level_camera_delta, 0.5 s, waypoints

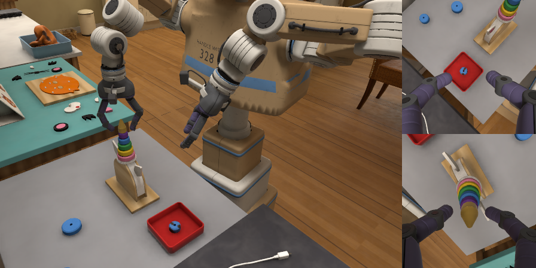R -216 457 732, 0 100 1, -100 0 -9, 41, tips 0 -29 146, 0 29 146. L -28 397 598, -49 87 5, 8 -1 100, 43, tips 0 30 146, 0 -30 146. Base. Camera 704, 1 55 84, 100 -1 0

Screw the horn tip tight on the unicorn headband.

R501499501500495501489t500505500i500493499 L501500500500500500501i500499500 B500500500
